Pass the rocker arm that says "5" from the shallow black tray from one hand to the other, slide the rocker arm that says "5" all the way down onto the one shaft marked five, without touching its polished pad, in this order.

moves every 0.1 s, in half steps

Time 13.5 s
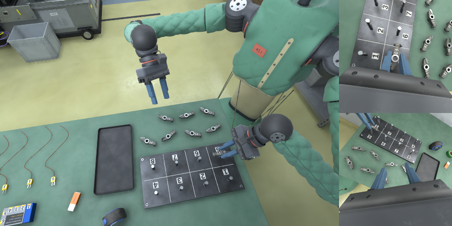C558 R494630345525574437434465433050e454651486 L552664307443582491483500599021e680686271

R501496501 L501508501
L501510501
L501508501
L501508501
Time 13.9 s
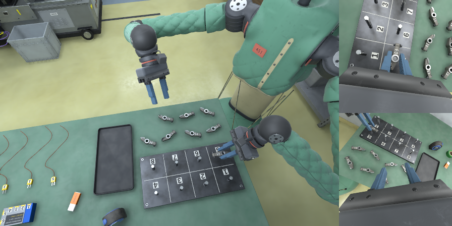C558 R494630345525574437434465433050e454651486 L552666307443582491483500599021e681687271

L501508501
L501508501
L501508501
L501508501
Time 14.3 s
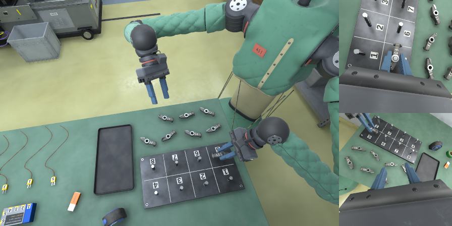C558 R494630345525574437434465433050e454651486 L552668307443582491483500599021e683688272

L501508501
L501508501
L501508501
L501508501
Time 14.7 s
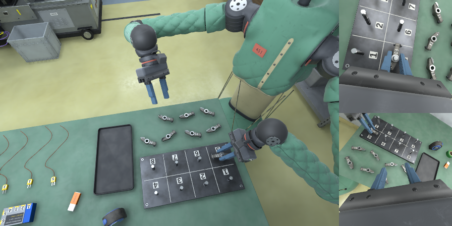C558 R494630345525574437434465433050e454651486 L552671307443582491483500599021e684689273

L501508501
L501508501
L501508501
L501506501
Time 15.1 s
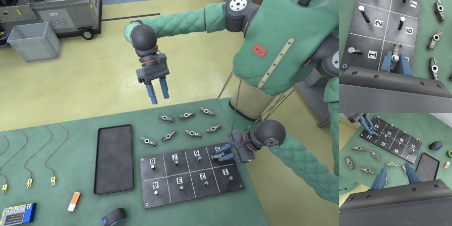C558 R494630345525574437434465433050e454651486 L552673307443582490483500599021e685690273

hold
hold
L501500501499500499525
hold
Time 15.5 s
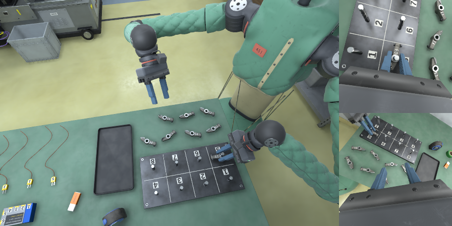C558 R494630345525574437434465433050e454651486 L552673307443582490483500599021e685690273

L501500501500500500500
hold
hold
hold
L504486502
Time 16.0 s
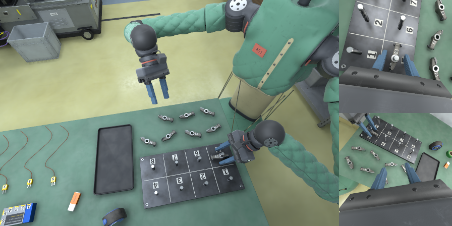C558 R494630345525574437434465433050e454651486 L552674307443582490483500599046e685690273

L507470502
L513452502
L518436505
L524422505
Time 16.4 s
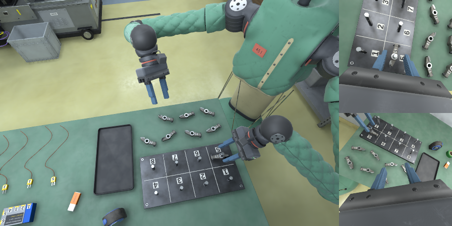C558 R494630345525574437434465433050e454651486 L554664308443582490483500599046e683686271

L531418507
L535416505
L537424507
L531436507
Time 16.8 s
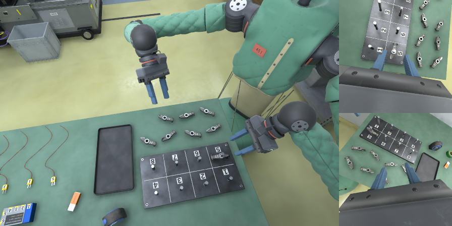C558 R494630345525574437434465433050e454651486 L561648309443582490483500599046e681677266

L523452503e510454482
L513472502e517454483
L507488502e512478492
hold
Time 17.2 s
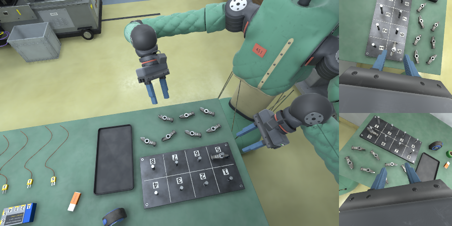C558 R494630345525574437434465433050e454651486 L564641309443582490483500599046e683668263

hold
hold
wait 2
L504496502
hold
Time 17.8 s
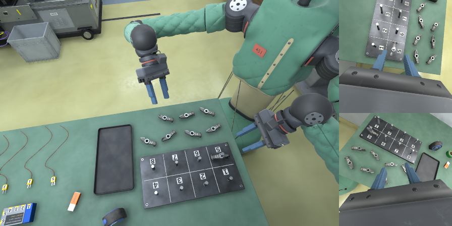C558 R494630345525574437434465433050e454651486 L564641309443582490483500599046e683668263

L503498500
hold
hold
hold
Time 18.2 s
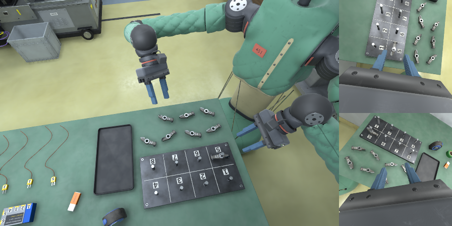C558 R494630345525574437434465433050e454651486 L564641309443582490483500599046e684668263

hold
hold
hold
